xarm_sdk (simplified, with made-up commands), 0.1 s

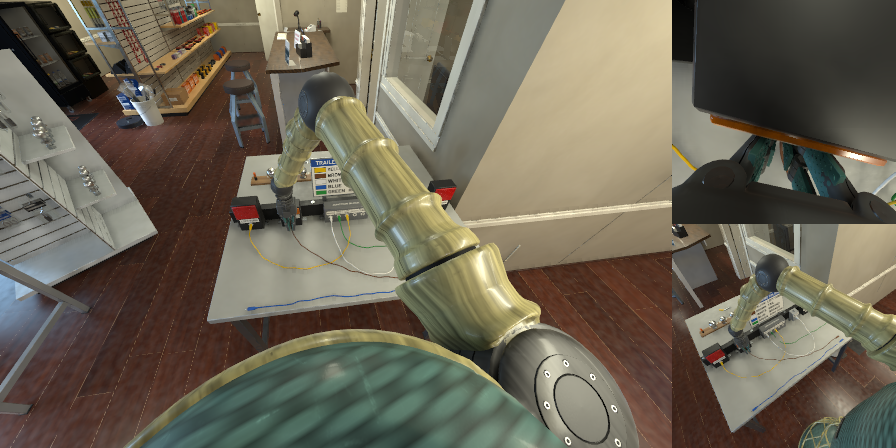R 862 -152 52, -1 -1 -100, -31 -95 1, 11. Base. Camera 120 -34 843, 61 -29 -74, -43 -90 0
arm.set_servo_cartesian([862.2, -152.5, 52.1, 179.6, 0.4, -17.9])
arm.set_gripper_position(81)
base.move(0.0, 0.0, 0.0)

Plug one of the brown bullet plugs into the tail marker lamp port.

arm.set_servo_cartesian([871.2, -155.4, 52.8, 179.7, -0.3, -17.9])
arm.set_gripper_position(0)
base.move(0.1, 0.0, 0.0)
